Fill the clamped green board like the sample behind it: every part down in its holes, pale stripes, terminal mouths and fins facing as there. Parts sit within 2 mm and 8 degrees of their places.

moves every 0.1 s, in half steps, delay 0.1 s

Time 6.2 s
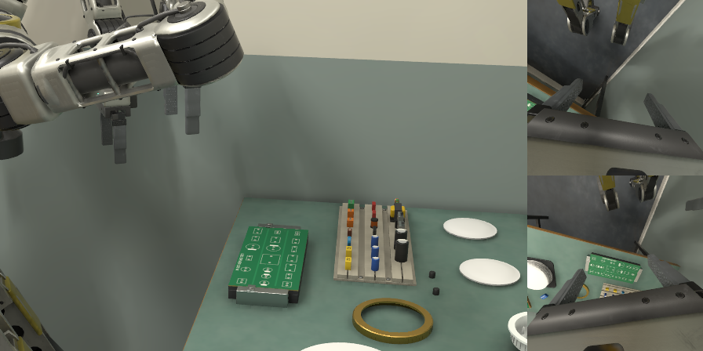C519 R470591557500600500464500593110e482546487 L432621611500600500464500593110e409504639

hold
B500500498
B500500493
B500500486
B500500479
B500500471
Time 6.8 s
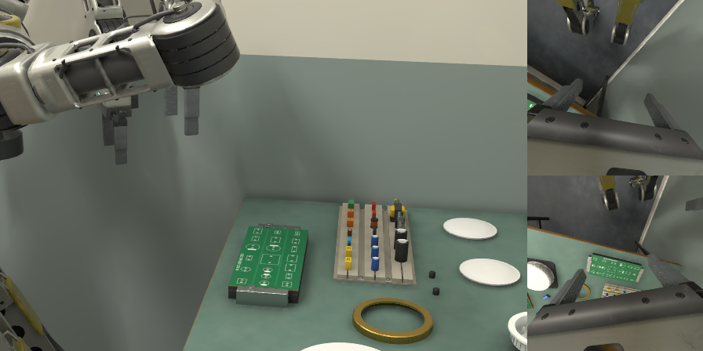C519 R469591555500600500467500594110e479546483 L434621610500600500467500594110e411504638

B500500464
R500500498 B500500458
B500500452
L500500498 B500500446
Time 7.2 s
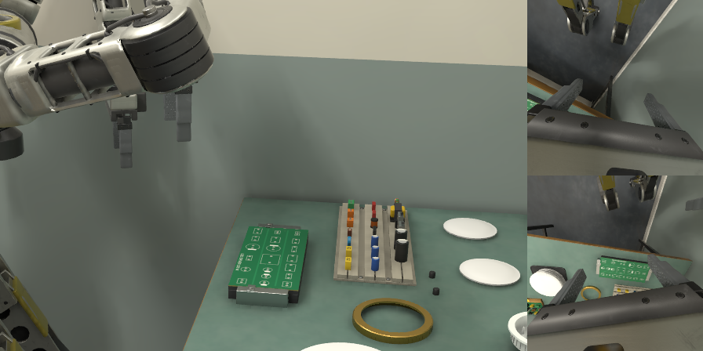C519 R468591545500600500478500597110e469546472 L439621604500600500477500597110e421504634

B500500441
B500500436
B500500432
B500500428
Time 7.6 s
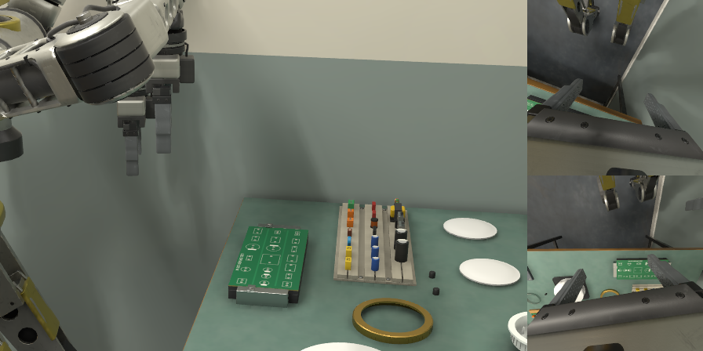C519 R464591530500600500496500600110e450546457 L446621593500600500496500600110e434504625

B500500424
B501500420
B501500418
L502500500 B500500417
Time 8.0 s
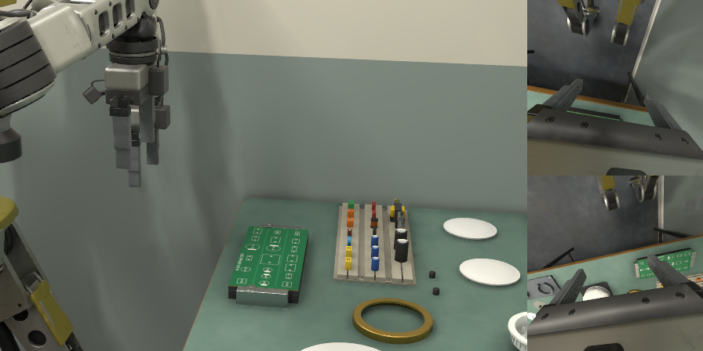C519 R455591512500600500519500598110e424546445 L452621578500600500519500598110e448504612

R497500499 B500500416
B500500415
R500500500 B500500416
B500500417
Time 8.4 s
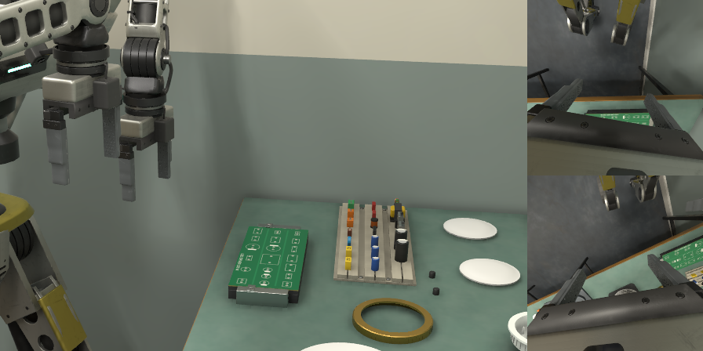C519 R440591496500600500543500590110e393546438 L454621560500600500543500590110e459504594

B500500417
B500500419
B500500422
B500500425
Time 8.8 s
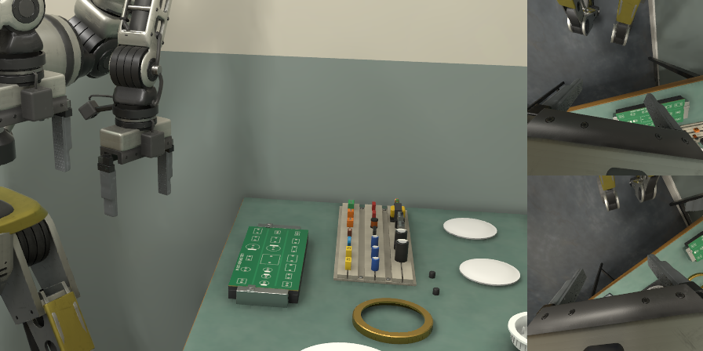C519 R422591484500600500564500577110e364546440 L452621543500600500564500577110e465504575

B500500429
B500500433
B500500438
B500500443
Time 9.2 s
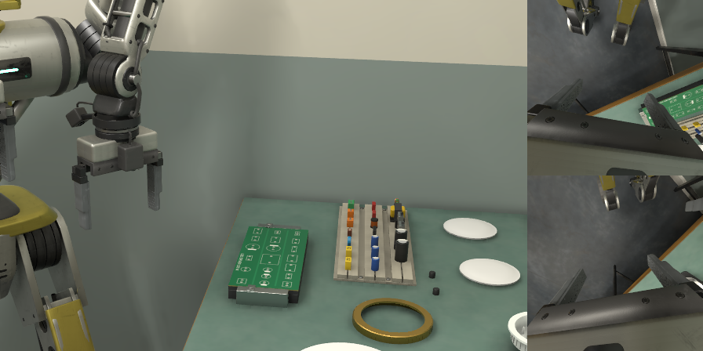C519 R405591478500600500579500562110e339546447 L447621529500600500579500562110e466504559

B500500449
B500500454
R502500501 B501500461
B501500467
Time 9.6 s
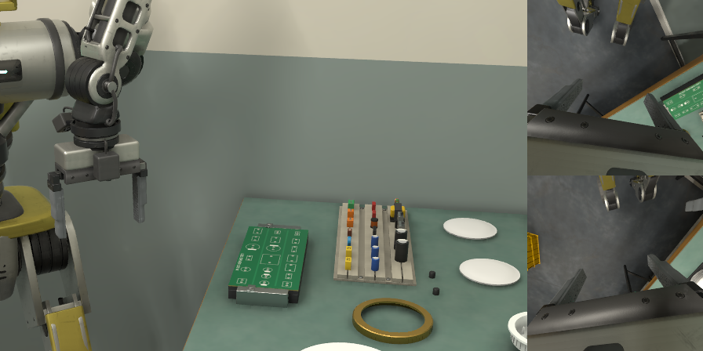C519 R393591476500600500587500549110e324546454 L441621520500600500587500549110e465504547

L502500501 B500500474
B499500481
B500500489
R503500499 L499500502
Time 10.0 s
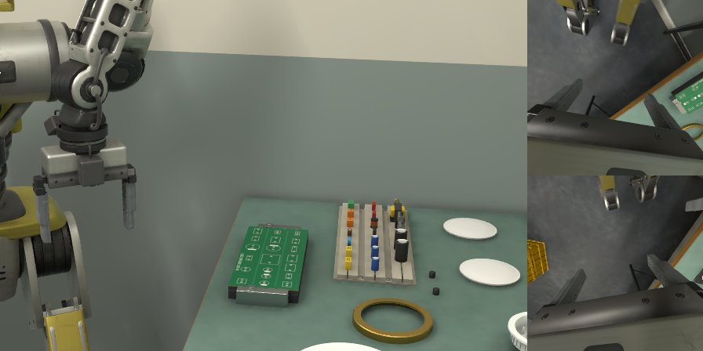C519 R387591476500600500590500543110e318546458 L439621517500600500590500543110e464504542

R503500499 B507500502
B519500508
B533500515
B544501520
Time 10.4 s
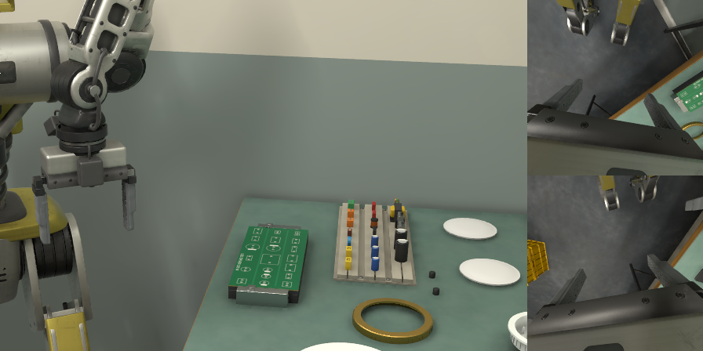C519 R390590471500600500590500544110e323546450 L441621513500600500590500544110e467504538

B553501524
B559502526
B562502528
B562502528
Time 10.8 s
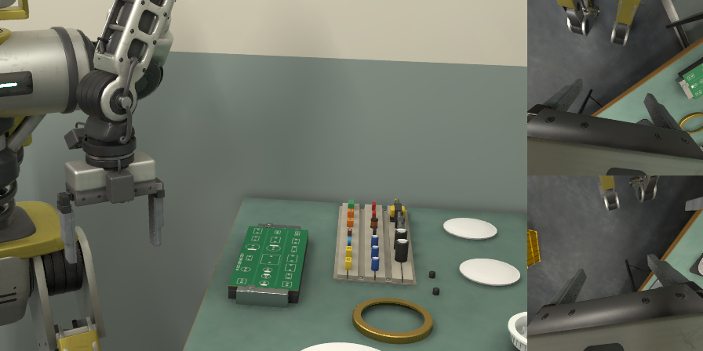C519 R408591451500600500586500551110e344546424 L455621496500600500586500551110e480504522

L502500501 B559501526
B553501523
B543501520
B532501515
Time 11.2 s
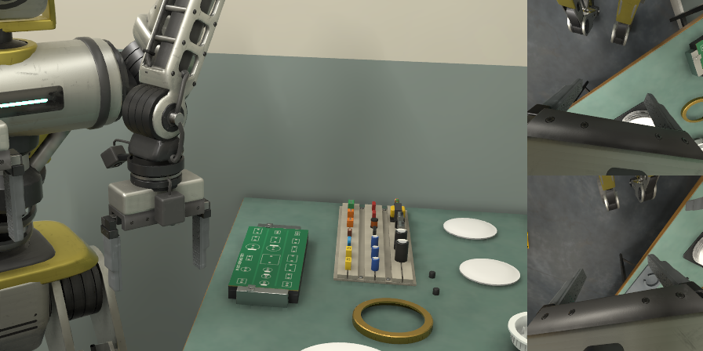C519 R428591431500600500582500557110e364546400 L472622480500600500582500557110e494504509

B519500509
B507500504
B500500508
B499500518
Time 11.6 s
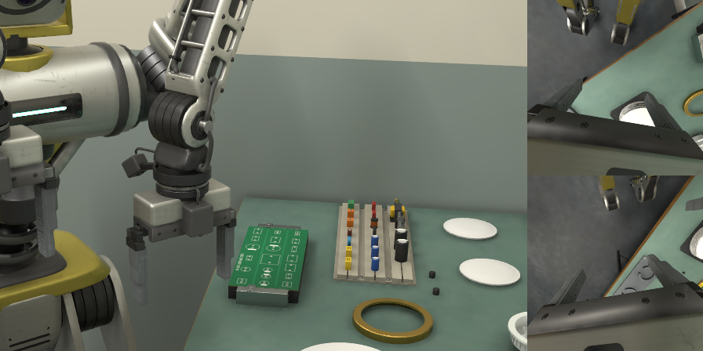C519 R434591426500600500581500559110e370546395 L477621476500600500581500559110e497504507

B500500531
B502500543
B503500553
R502500501 B503500562
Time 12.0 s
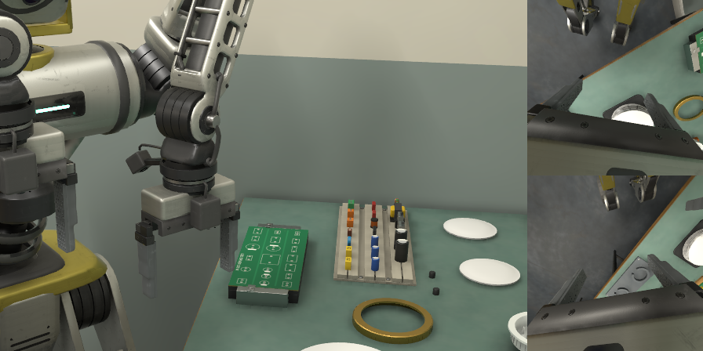C519 R442591428500600500574500567110e384546390 L480621482500600500574500567110e497504516

B502500569
R502500501 B502500574
B503500577
B503500578
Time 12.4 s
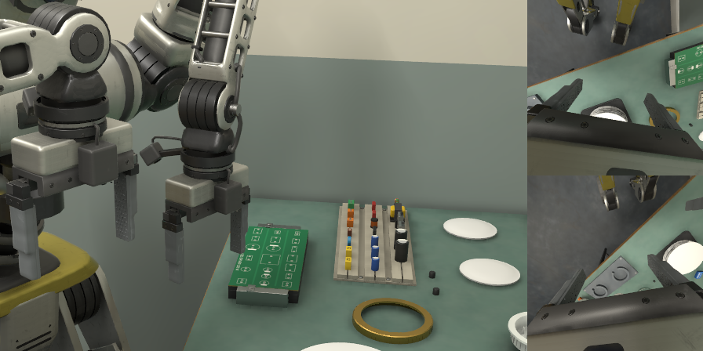C519 R460591435500600500558500581110e412546386 L485621496500600500558500581110e494504533

B503500577
B502500574
B502500570
B502500564
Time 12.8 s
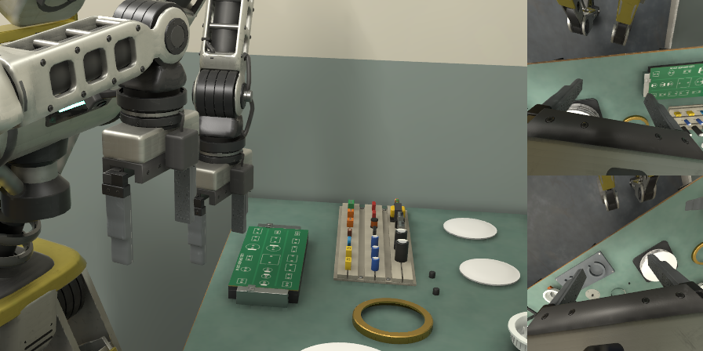C519 R476591446500600500538500592110e440546387 L487621511500600500538500592110e487504549

B502500556
B501500546
B501500535
R499500498 B501500523
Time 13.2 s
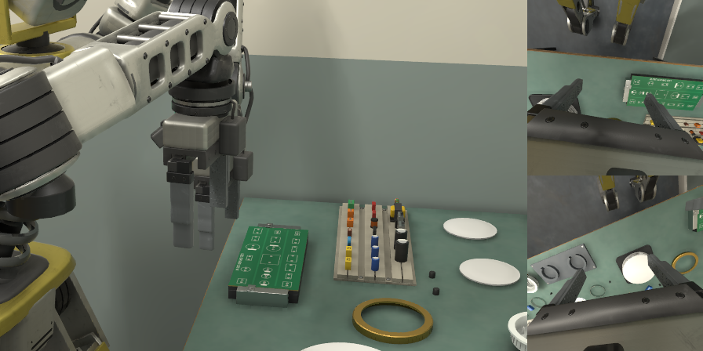C519 R486591456500600500523500597110e458546392 L486621522500600500523500597110e481504559

B501500511
R499500498
hold
hold
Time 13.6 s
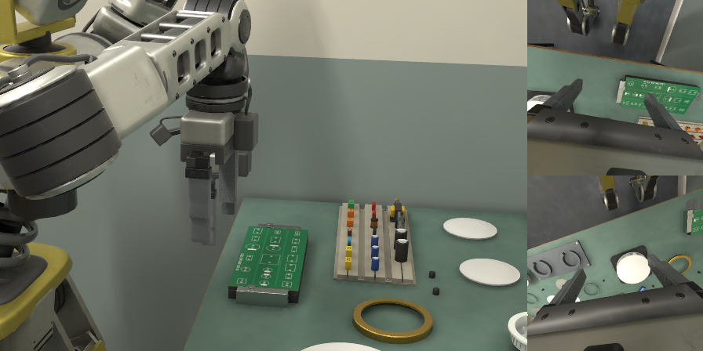C519 R488591458500600500520500598110e460546392 L486621524500600500520500598110e481504560

hold
hold
E510503
E534509
E567518
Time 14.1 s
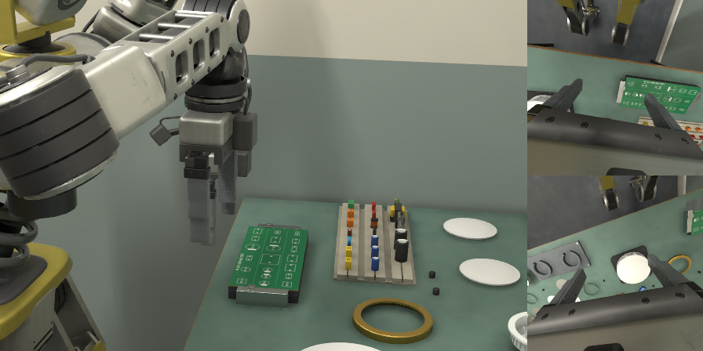C519 R488591458500600500520500598110e460546392 L486621524500600500520500598110e481504560

E600527
E626535
E641539
E643539
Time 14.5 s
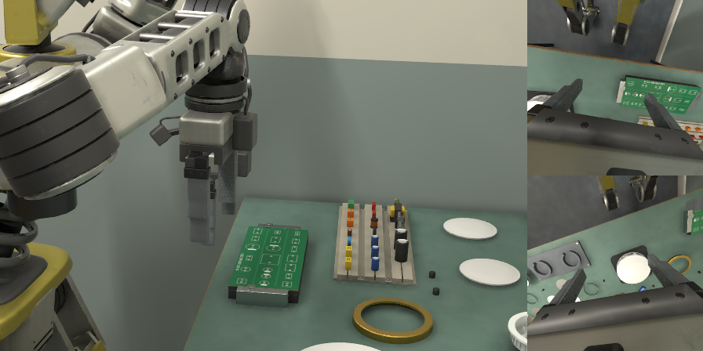C519 R488591458500600500520500598110e460546392 L486621524500600500520500598110e481504560

E632536
E609530
E576521
hold
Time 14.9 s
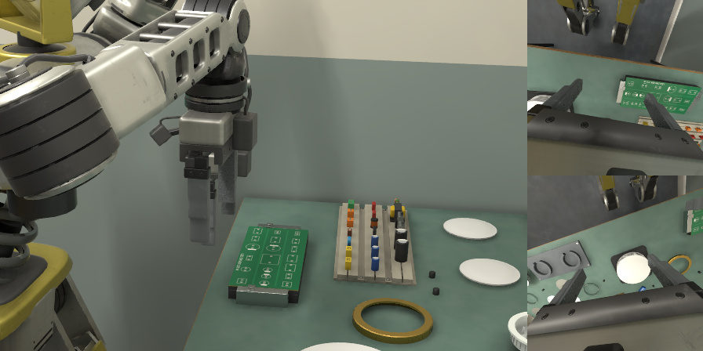C519 R488591458500600500520500598110e460546392 L486621524500600500520500598110e481504560

hold
hold
hold
hold
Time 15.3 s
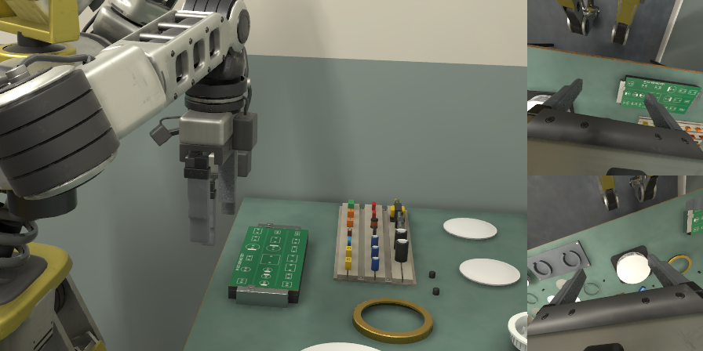C519 R488591458500600500520500598110e460546392 L486621524500600500520500598110e481504560

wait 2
L504500504500498500460e507504513
L510500510500492500460e521514536
L524500527500480500460e541536583
L537500544500468500460e547560624
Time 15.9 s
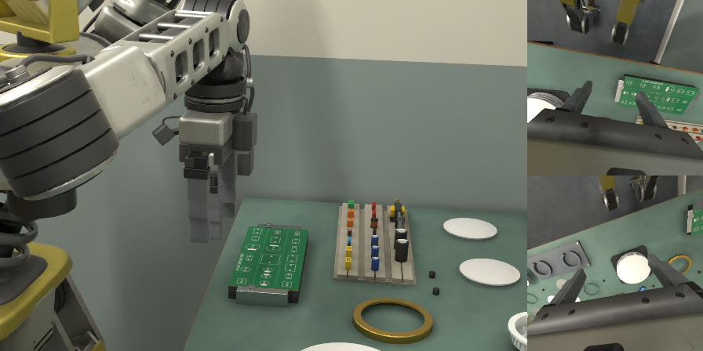C519 R488591458500600500520500598110e460546392 L488621526500600500513500599069e485508569

L554502562500456500460e537584651
L564506572500448500480e517598653
L568516579501444499500e500606639
L571528582501442499500e487604616
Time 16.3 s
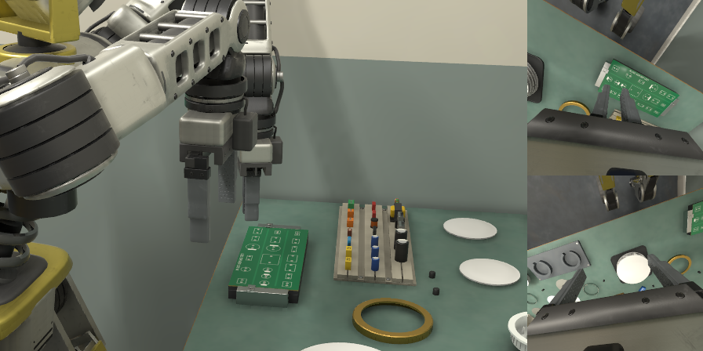C519 R488591458500600500520500598110e460546392 L501623541500600499477501597020e490528600

L572536583501440499500e477602594
L572540583500440500500e472600577
L572540583500442500500e471598562
L572540583501442499500e472586546
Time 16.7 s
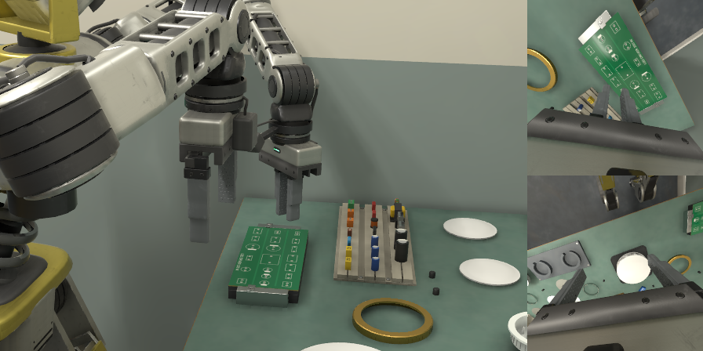C519 R488591458500600500520500598110e460546392 L517631559500600499437501578020e484550618

L572540583501440499500e480570528
L572540580501440499500e488558517
L572540580500442500500e494542508
L571540579500444500500e509526497
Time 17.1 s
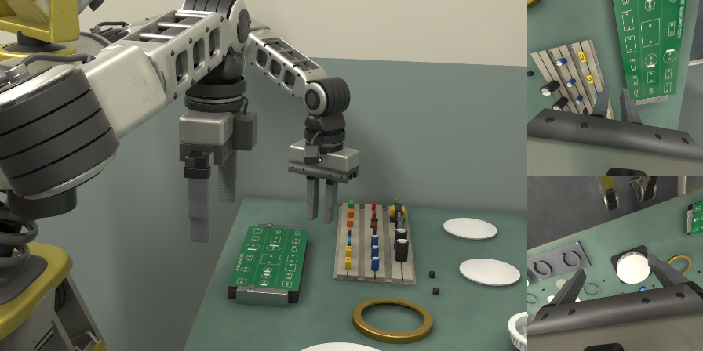C519 R488591458500600500520500598110e460546392 L532640577499600500410500543020e481562623

L562536568501452499500
L549532553501460499500
L532522533500474497500
L518510516500488497500
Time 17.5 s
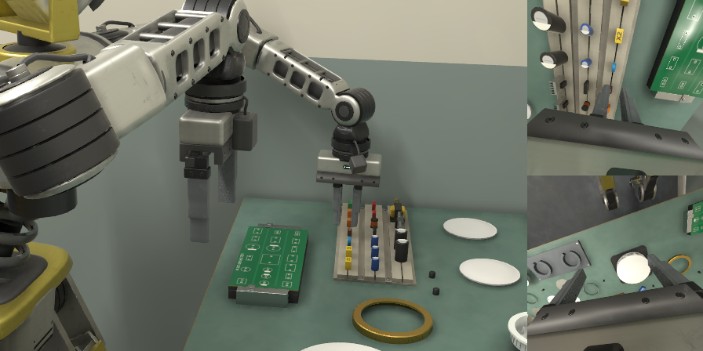C519 R488591458500600500520500598110e460546392 L542647589499600500401499514020e483565621

L510502504499496499500
L503500500
hold
hold
hold
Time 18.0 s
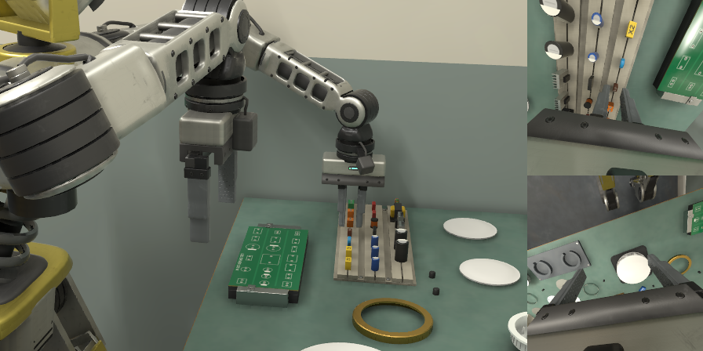C519 R488591458500600500520500598110e460546392 L543647590500600500401500513020e484565621

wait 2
L499504499
L499508499
L499516499
L500520500
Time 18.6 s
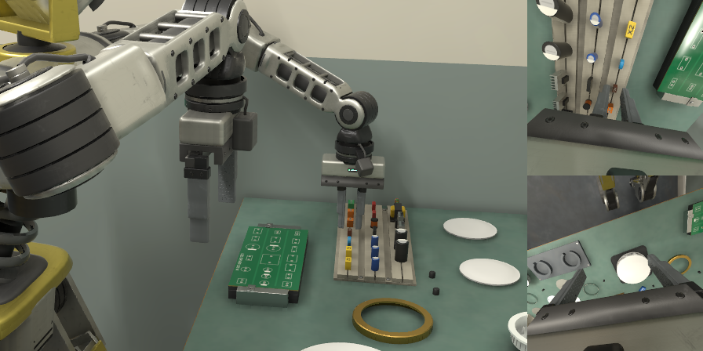C519 R488591458500600500520500598110e460546392 L543649590500600500401500513020e484566621

L500518500
L500510500
L500504500
hold
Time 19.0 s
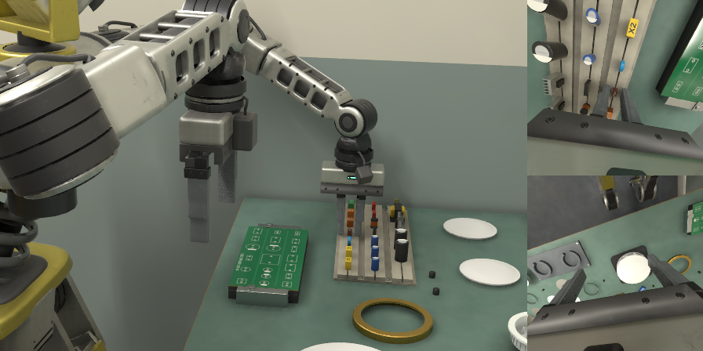C519 R488591458500600500520500598110e460546392 L543652590500600500401500513020e485566620

L501500499500500500480
hold
L500500500
hold
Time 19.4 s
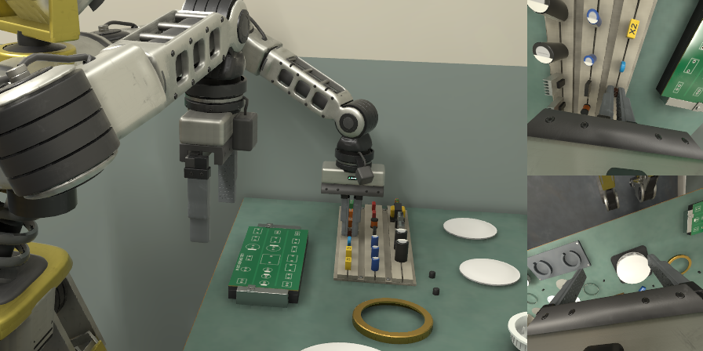C519 R488591458500600500520500598110e460546392 L543652590500600500401500513007e485566620

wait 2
L500488500
L494474500
L480462497
L459462495
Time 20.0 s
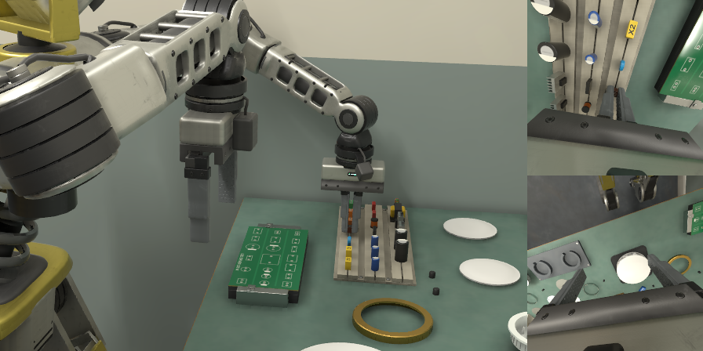C519 R488591458500600500520500598110e460546392 L542648590500600500401500513007e482565622

L429474490
L405490488
L394500485
L397502486
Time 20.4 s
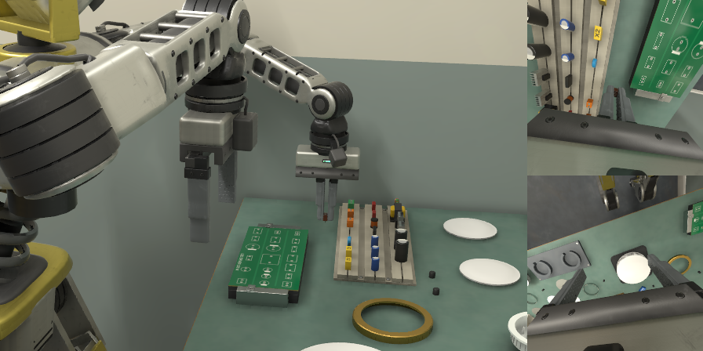C519 R488591458500600500520500598110e460546392 L526643588501600500401501513007e468568629

L418504487
L445510492
L472514497
L489516500
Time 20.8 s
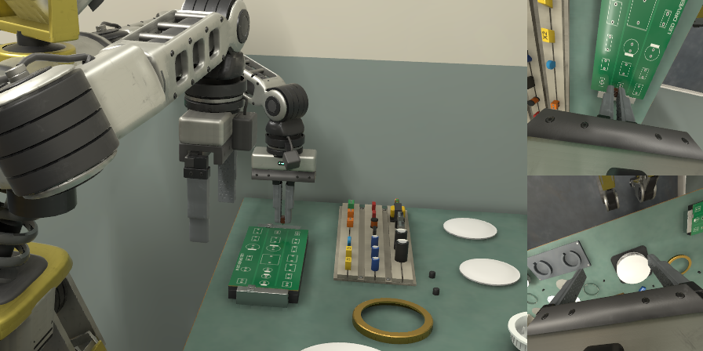C519 R488591458500600500520500598110e460546392 L510645585500600500401500512007e459570632

L497512500
hold
hold
hold
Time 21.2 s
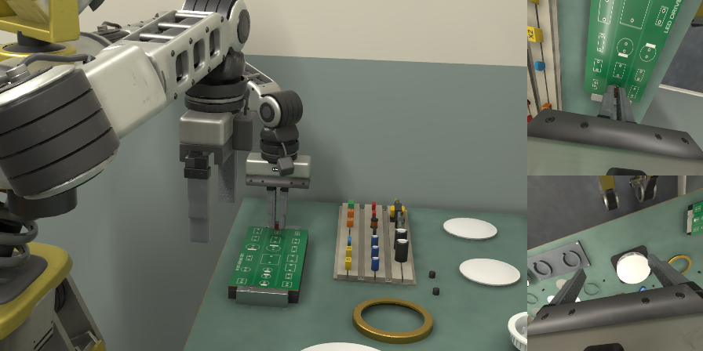C519 R488591458500600500520500598110e460546392 L510647585500600500401500513007e459570632

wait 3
L501502499
L501504499
L501508499
L501510499
L500508500
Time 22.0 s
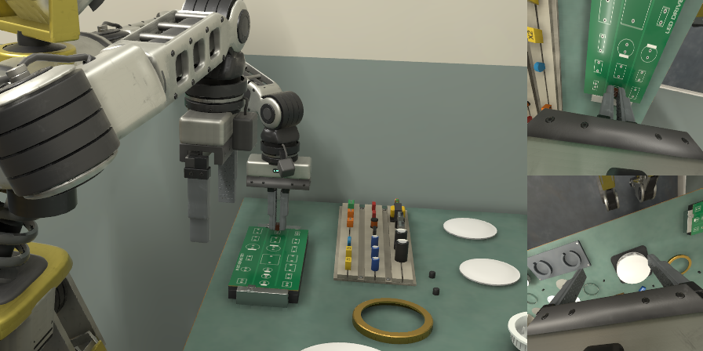C519 R488591458500600500520500598110e460546392 L510648585500600500401500513007e460569632

hold
hold
hold
L500500500500500500510
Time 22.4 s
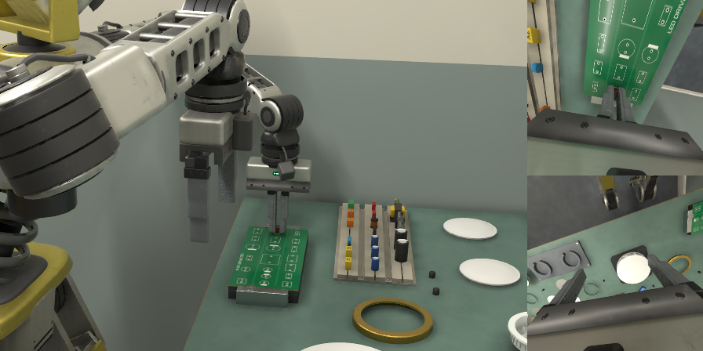C519 R488591458500600500520500598110e460546392 L510648585500600500401500513007e460570631

L500500500500500500507
hold
hold
L500494500
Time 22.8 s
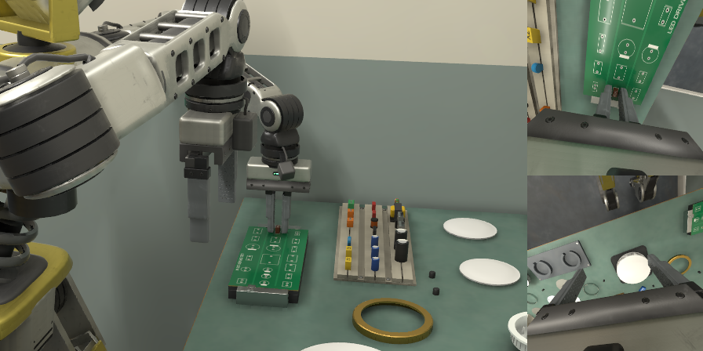C519 R488591458500600500520500598110e460546392 L510648585500600500401500513014e460570631

L500484500
L501474501
L506470506
L517476517
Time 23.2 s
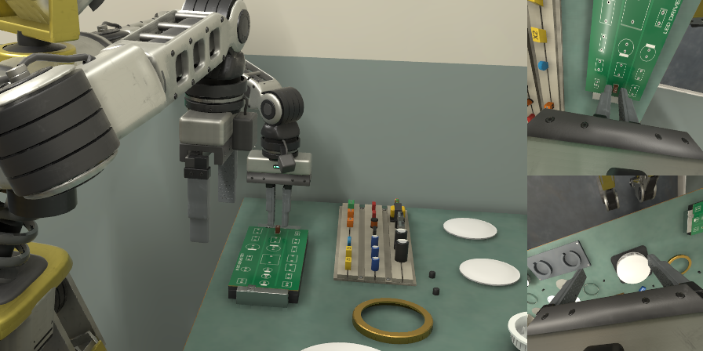C519 R488591458500600500520500598110e460546392 L510644586500600500401500513014e458570632

L533490535
L551498553
L567500569
L575500578501500499510
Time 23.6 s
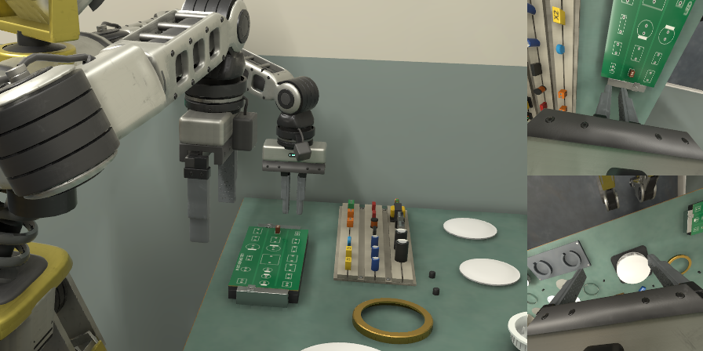C519 R488591458500600500520500598110e460546392 L521642596500600499401500513014e460569631

L578500581
L578500581
Re499500499 L576500579500500500500e553486480
L571506573
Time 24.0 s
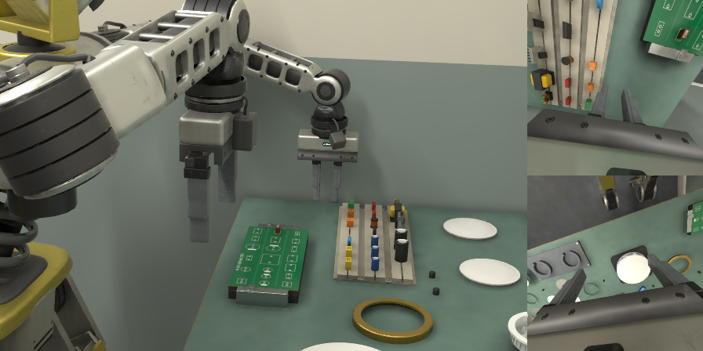C519 R488591458500600500520500598110e460546392 L537643613499600499401500513024e470567628

L563514565
L542522546
L525520526
L511514512
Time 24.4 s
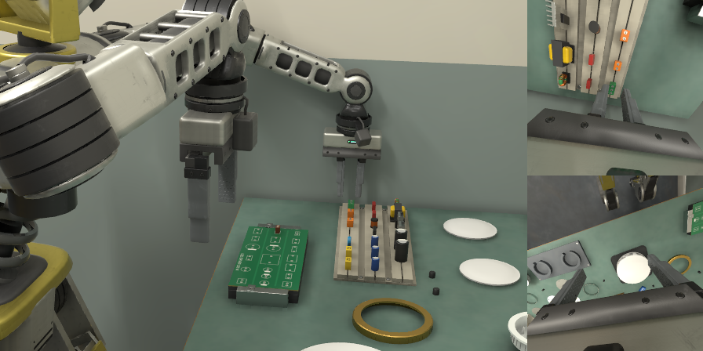C519 R488591458500600500520500598110e460546392 L547646623500600499401500513024e479567624

hold
hold
hold
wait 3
L500504500
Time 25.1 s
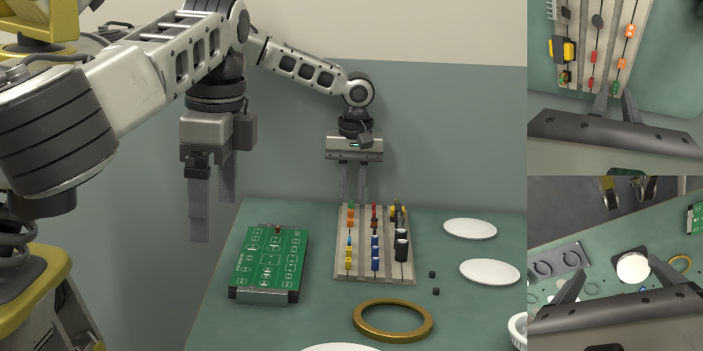C519 R488591458500600500520500598110e460546392 L547647624500600500401500513024e480567623

L500510500
L500518500
L500522500
L500518500
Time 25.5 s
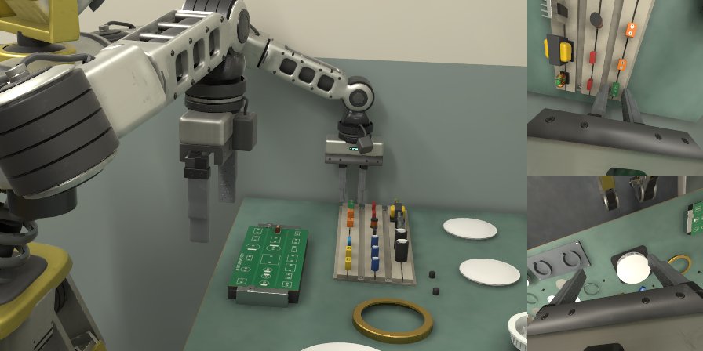C519 R488591458500600500520500598110e460546392 L547650624500600500401500512024e481568623

L500512500
hold
hold
L500500500500500500476
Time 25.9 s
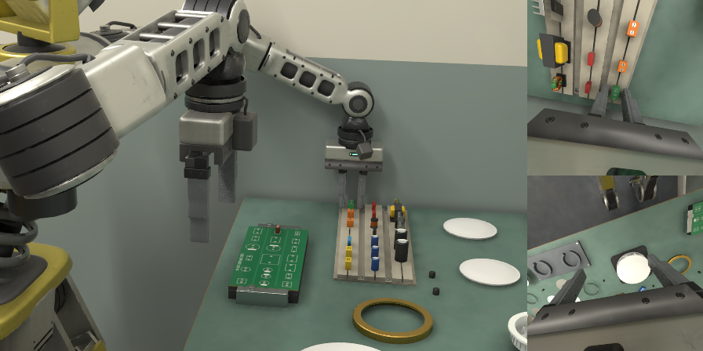C519 R488591458500600500520500598110e460546392 L548652624500600500401500512024e481568623

hold
hold
hold
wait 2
L497488500
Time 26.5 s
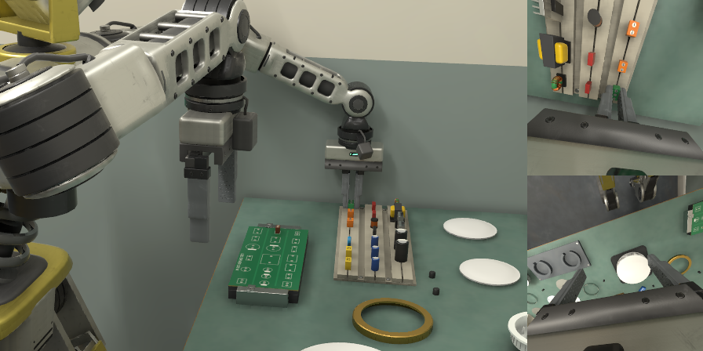C519 R488591458500600500520500598110e460546392 L548652624500600500401500512011e481568623

L494474497
L486458488
L471450475
L448464458
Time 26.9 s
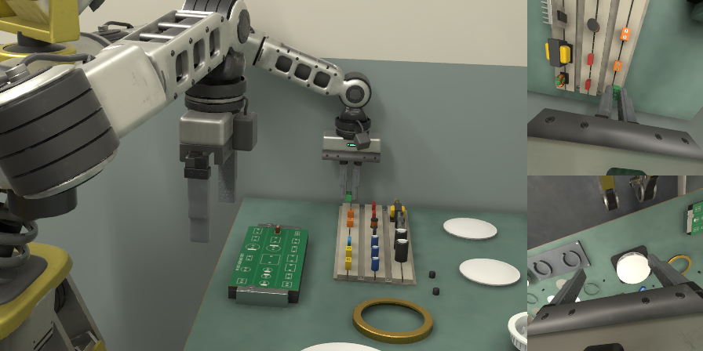C519 R488591458500600500520500598110e460546392 L544644621500600500401500513011e475567626

L427486442
L418498432
L414500428
L411500428
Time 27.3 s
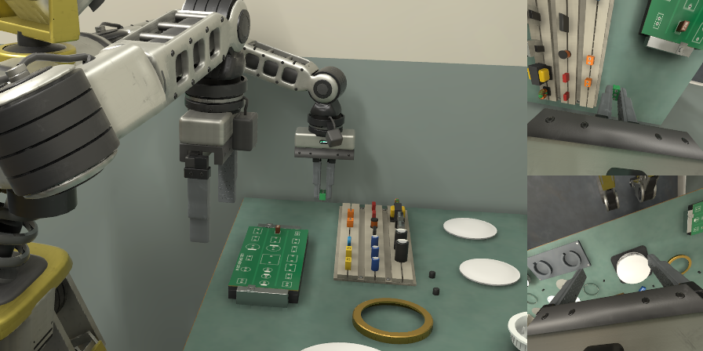C519 R488591458500600500520500598110e460546392 L527642608501600500401501512011e461569631

L409502426
L412502426e453514506
L416502431e460516505
L430510442
